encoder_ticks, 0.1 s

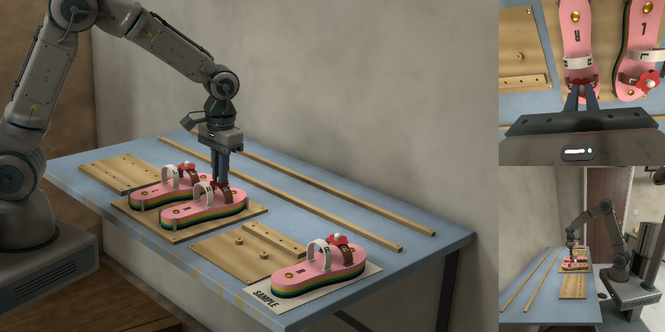R joints 50 17 12 110 -4 54 -23, 405 -288 95, 0 0 -100, 22 98 0, 13. Torso joints 393. Base. Camera -775 -1236 719, 75 55 -37, 60 -80 3
2619,2243,2187,3297,1998,2657,1783,13,393,0,0,2048

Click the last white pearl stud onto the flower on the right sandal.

2618,2253,2186,3301,1995,2645,1785,0,392,0,0,2048
